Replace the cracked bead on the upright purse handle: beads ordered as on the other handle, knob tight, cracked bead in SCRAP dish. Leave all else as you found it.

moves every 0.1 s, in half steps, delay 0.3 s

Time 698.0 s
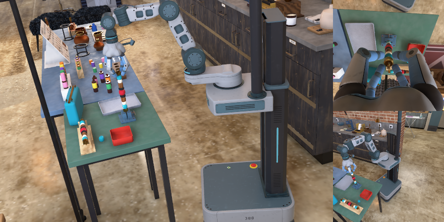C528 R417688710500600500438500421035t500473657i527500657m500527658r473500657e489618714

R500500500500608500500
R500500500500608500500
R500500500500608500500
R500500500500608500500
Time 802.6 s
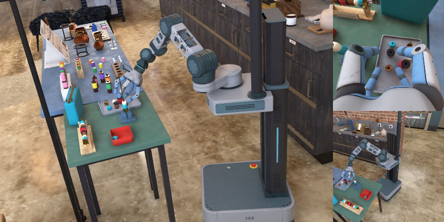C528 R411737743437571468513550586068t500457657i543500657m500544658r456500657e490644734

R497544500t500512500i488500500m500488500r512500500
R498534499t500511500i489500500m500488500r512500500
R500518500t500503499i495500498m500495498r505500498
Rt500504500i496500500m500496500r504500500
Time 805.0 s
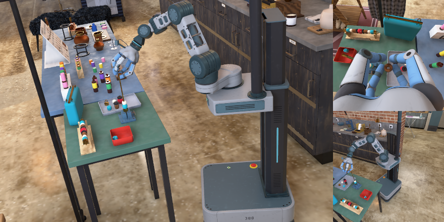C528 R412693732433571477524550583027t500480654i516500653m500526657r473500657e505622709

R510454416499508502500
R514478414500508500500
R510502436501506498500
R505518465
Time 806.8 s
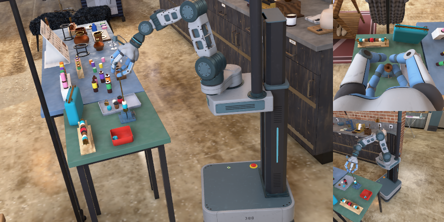C528 R414690709432571483532550581027t500480654i516500653m500526657r473500657e515617692

R502598501e462530529
R500574500500502500500
R500550500
R500524500
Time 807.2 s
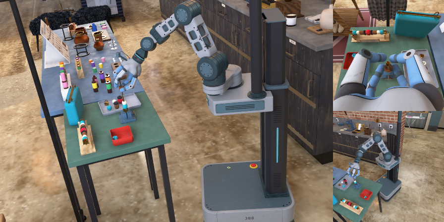C528 R415709709432571483531550581027t500480654i516500653m500526657r473500657e509621696

hold
hold
R502500501i501500500
R502502501t500493502i508500502m500496498r504500498
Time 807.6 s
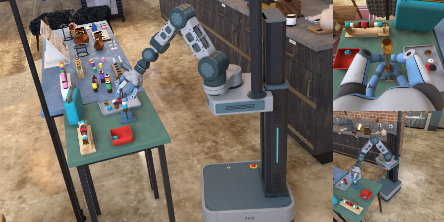C528 R414721709431571483532550580027t500480654i516500653m500526657r473500657e504625700

R506500502t500482503i521500504m500510500r491500500
R513498503t500475503i528500504m500519501r482500501
R538494510t500479502i524500503m500520501r481500501
R563490517
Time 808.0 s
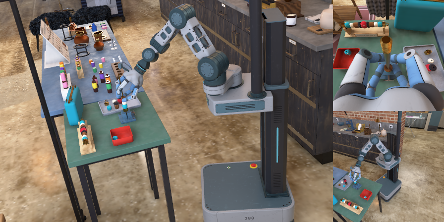C528 R415721709431571483532550580028t500479654i517500653m500527657r473500657e504625700

R579494532500496500500t500496500m500506500r494500500
R575504550
R534512576500494500500
R487518594
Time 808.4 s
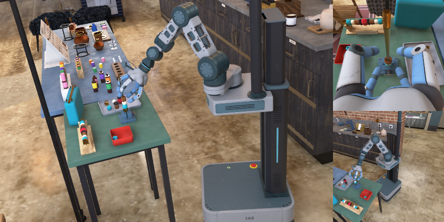C528 R424720712431571483532550581073t500454658i545500658m500546658r454500658e511622701

R452520599498496499500e449540580
R437518593498494499500e446544574
R428516584e442548569
R422516579499496502500
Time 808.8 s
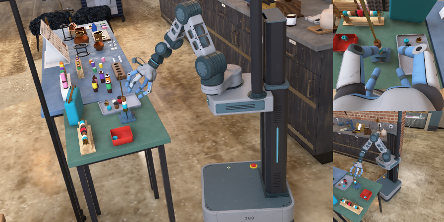C528 R430722726432571482529550582074t500454658i546500658m500547658r453500658e510624710

R420516575500496503500
R422516569502498501500
R437520544
R458524520
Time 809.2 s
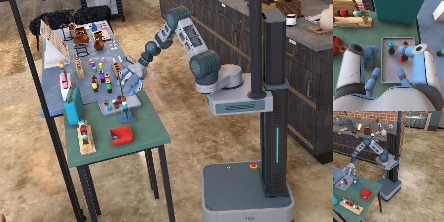C528 R415726744433571478526550582074t500454658i546500658m500547658r453500658e497634725

R479516507500500503500
R493506502
hold
hold
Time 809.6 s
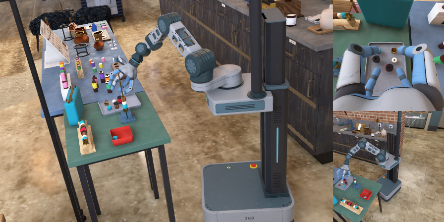C528 R402731754433571477525550583074t500454658i546500658m500547658r453500658e487643736

hold
hold
R500520500t500512500i488500500m500488500r512500500
R498540499
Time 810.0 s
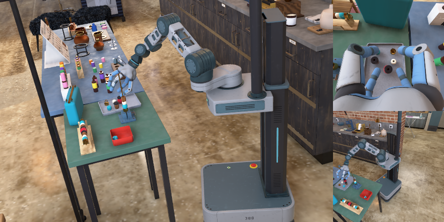C528 R401731754433571477525550583074t500454658i546500658m500547658r453500658e487643736

R498542499t500512500i487500500m500487500r513500500
R500534500t500512500i487500500m500487500r513500500
R502520501t500503499i495500499m500495499r505500499
Rt500504500i495500500m500499500r501500500
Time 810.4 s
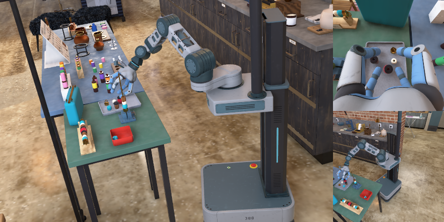C528 R401735754433570477525550583058t500462658i539500658m500539658r461500658e486645737

Rt500502499i497500498m500496498r504500498
Rt500506498i492500497m500491497r509500497
Rt500507497i489500495m500486495r514500495
Ri490500496
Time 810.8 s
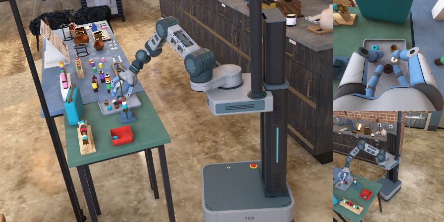C528 R401739754433570477525550583043t500470657i529500657m500532658r468500658e484648738

Ri494500498
R500496500
R500478500t500501500
R501454498
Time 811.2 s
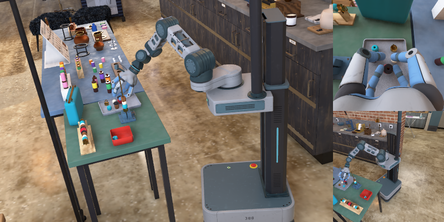C528 R401740754433570477525550583034t500477655i520500654m500530657r470500657e484648738

R503428490
R505410481e529454454
R510404465500502500500e533450442
R513404454500504500500
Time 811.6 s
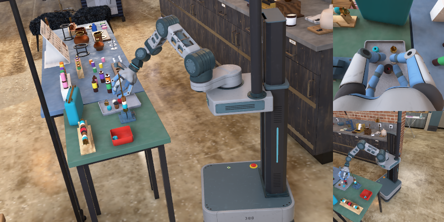C528 R401735754433570477525550583032t500478654i517500653m500530657r470500657e486645737

R515408448
R514410447498502499500
R514410447498504499500
R514408447
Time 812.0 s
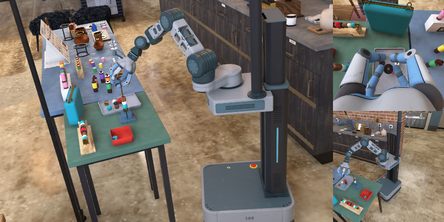C528 R403715748432570479526550582032t500479654i517500653m500530657r470500657e493634726

R515408448500502500500
R517412447500502500500
R518424435500504500500
R522440421
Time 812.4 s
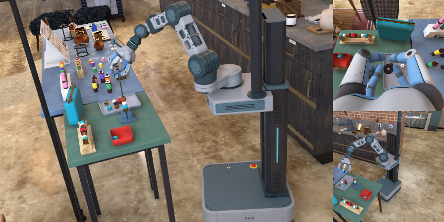C528 R407693735432570480529550582032t500479654i517500653m500530657r470500657e503622709

R526466413501502498500
R524490415500504500500
R519510438
R511522467
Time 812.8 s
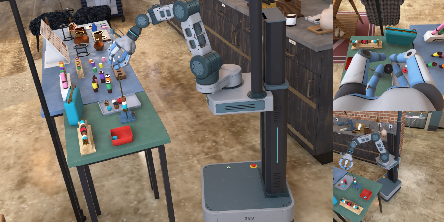C528 R411679720431570482530550581032t500479654i517500653m500530657r470500657e514617695

R502518491
hold
R501500498
hold
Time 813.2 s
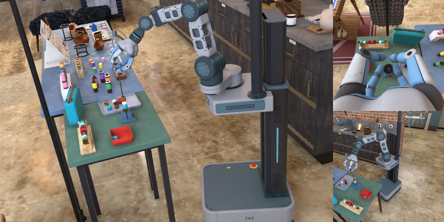C528 R415680710431570483532550580032t500479654i517500653m500530657r470500657e518616690

hold
R497506500
R494512501
R496518499
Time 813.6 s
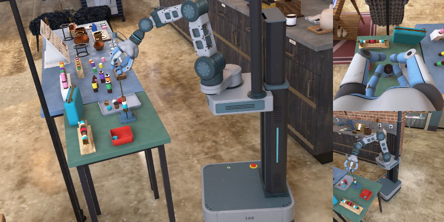C528 R415681709431570483532550580032t500479654i517500653m500530657r470500657e518616690

R500524500
R500540500
R499558502
R500578500e480518515
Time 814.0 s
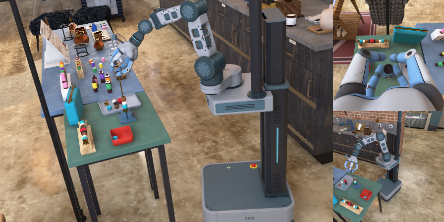C528 R414684709431570483532550580032t500479654i517500653m500530657r470500657e517616690

R502590501
R500592500
R500586500
R502566501
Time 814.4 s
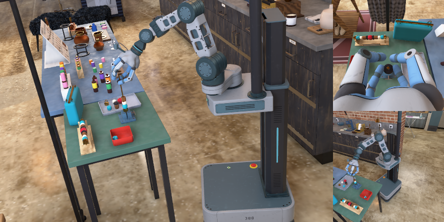C528 R414701709431570483532550580032t500479654i517500653m500530657r470500657e513619694

R500542500
R500520500
hold
hold
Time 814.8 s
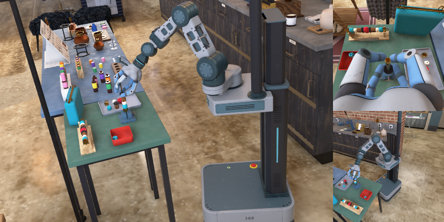C528 R414715709431570483532550580032t500479654i517500653m500530657r470500657e506623698

R502500501i501500500
R502502501t500493502i508500502m500495498r505500498
Rt500481503i522500504m500509500r491500500
R504500501t500474502i529500504m500518500r482500500
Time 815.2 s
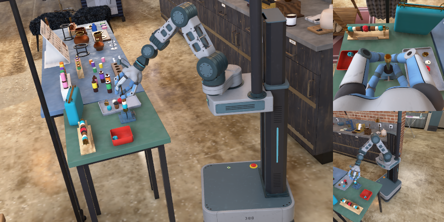C528 R414716709431570483532550580032t500479654i517500653m500530657r470500657e506623698

R522498505t500479501i525500503m500520500r480500500
R541492510
R566492517500498500500m500506500r494500500
R578498527
